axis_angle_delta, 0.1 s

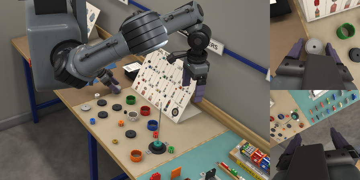R 446 -295 488, 0 0 -100, 0 -100 0, 94. L 352 465 37, 66 -13 -74, -19 -98 0, 72. Base. Camera -47 -1212 1160, 24 80 -55, 96 -27 3

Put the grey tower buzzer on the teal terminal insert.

right position: 0.0 0.0 0.0
left position: 0.0 0.0 -0.5; rotation: 0.72 -0.69 0.06 0.5; gripper: 5.0
base: 0.0 0.0 0.0
